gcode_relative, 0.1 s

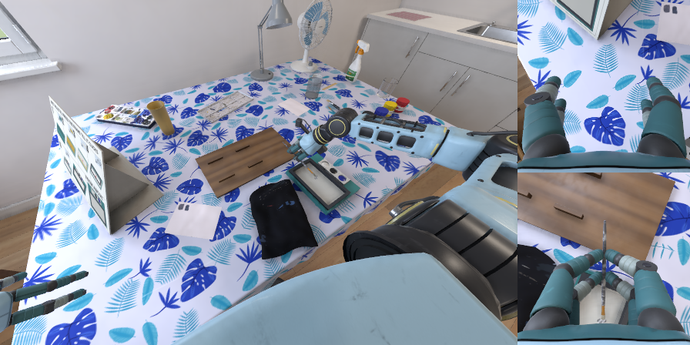R 483 -363 83, 46 26 -85, 50 -87 0, 0, tips 19 -7 130, 19 9 130, -19 9 130, -19 -8 131. L 351 360 122, 46 -21 -86, -42 -91 0, 112, tips 19 66 131, 19 -66 131, -19 -66 131, -19 66 131. Base. Head -26 52. Camera 119 -34 566, 55 -27 -79, -44 -90 0

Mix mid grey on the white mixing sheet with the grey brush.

T1 G91 G1 X-3.0 Y0.7 Z-0.3
